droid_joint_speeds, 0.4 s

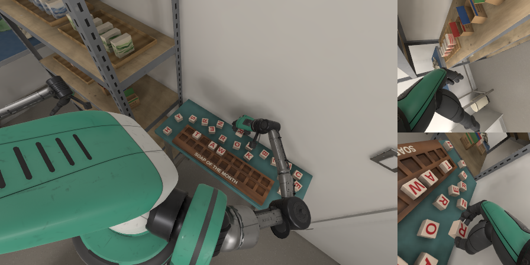R joints 50 58 -49 91 92 -60 -62, 541 -254 79, 25 -5 -97, 26 97 1, 31, tips 15 22 124, 24 68 126, 6 69 125, -10 40 61, -21 40 56. L joints 72 116 -68 135 54 -89 23, 266 546 220, -43 57 -70, -90 -35 27, 96, tips 15 12 123, 21 -106 124, 4 -106 125, -13 -107 122, -28 -104 102. Torso joints 308. Base. Camera -17 -186 879, 50 14 -85, 35 -94 5

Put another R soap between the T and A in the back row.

[0.10, -0.26, -0.02, -0.12, 0.29, -0.59, -0.90, 0.83, 0.000, 0.000, 0.000, 0.000, 0.000, 0.000, 0.000, 0.000, 0.000, 0.000, 0.002, -0.009, -0.001, 0.003, -0.006, 0.00, 0.00, 0.00, 0.00, 0.00, 0.00, 0.00, 0.00, 0.000, 0.000, 0.000, 0.000, 0.000, 0.000, 0.000, 0.000, 0.000, 0.000, 0.000, 0.000, 0.000, 0.000, 0.000, 0.000, 0.000, 0.000, 0.000]
